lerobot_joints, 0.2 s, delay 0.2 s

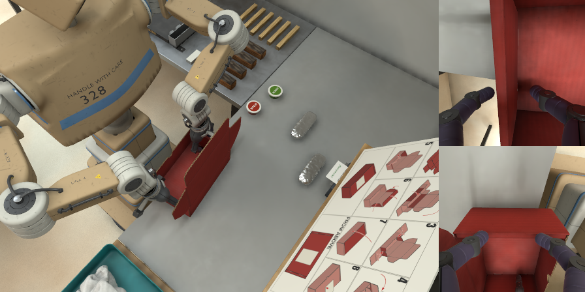R joints 96 22 -100 99 -69 7 -18, 381 -113 96, -3 23 -97, -100 -9 1, 60, tips 0 -39 146, 0 38 147. L joints 99 2 -116 99 -71 6 -76, 328 126 42, -4 14 -99, 14 -98 -14, 45, tips 0 31 146, 0 -30 147. Torso joints 474. Base. Camera 736 -281 1070, -30 37 -88, 77 63 -1
{"right_j1.pos": 95.7, "right_j2.pos": 22.4, "right_j3.pos": -99.6, "right_j4.pos": 99.2, "right_j5.pos": -68.6, "right_j6.pos": 7.3, "right_j7.pos": -17.7, "right_grip.pos": 48, "right_thumb_x.pos": 0.0, "right_thumb_y.pos": -38.5, "right_thumb_z.pos": 146.2, "right_index_x.pos": 0.0, "right_index_y.pos": 38.2, "right_index_z.pos": 146.6, "left_j1.pos": 99.0, "left_j2.pos": 1.9, "left_j3.pos": -116.2, "left_j4.pos": 99.5, "left_j5.pos": -71.0, "left_j6.pos": 6.1, "left_j7.pos": -75.6, "left_grip.pos": 36, "left_thumb_x.pos": 0.0, "left_thumb_y.pos": 31.3, "left_thumb_z.pos": 146.0, "left_index_x.pos": 0.0, "left_index_y.pos": -30.4, "left_index_z.pos": 146.7, "t1.pos": 474.2, "forward.pos": 0.0, "left.pos": 0.0, "turn_left.pos": 0.0}

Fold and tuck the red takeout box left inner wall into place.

{"right_j1.pos": 94.5, "right_j2.pos": 22.4, "right_j3.pos": -100.5, "right_j4.pos": 99.8, "right_j5.pos": -67.8, "right_j6.pos": 4.9, "right_j7.pos": -18.0, "right_grip.pos": 49, "right_thumb_x.pos": 0.0, "right_thumb_y.pos": -39.2, "right_thumb_z.pos": 146.5, "right_index_x.pos": 0.0, "right_index_y.pos": 39.3, "right_index_z.pos": 149.3, "left_j1.pos": 104.1, "left_j2.pos": 18.1, "left_j3.pos": -107.3, "left_j4.pos": 117.4, "left_j5.pos": -68.5, "left_j6.pos": 0.6, "left_j7.pos": -57.1, "left_grip.pos": 47, "left_thumb_x.pos": 0.0, "left_thumb_y.pos": 38.2, "left_thumb_z.pos": 146.0, "left_index_x.pos": 0.0, "left_index_y.pos": -38.2, "left_index_z.pos": 146.7, "t1.pos": 473.5, "forward.pos": 0.0, "left.pos": 0.0, "turn_left.pos": 0.0}
